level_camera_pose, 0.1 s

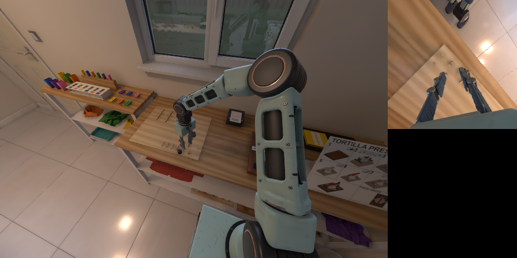R -43 627 440, 1 100 -1, -71 0 -70, 42. Base. Camera 729, 0 75 66, 100 0 0
R489657360501600499429500430042 B500500500

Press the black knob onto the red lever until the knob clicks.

R480659359500600500427500432042
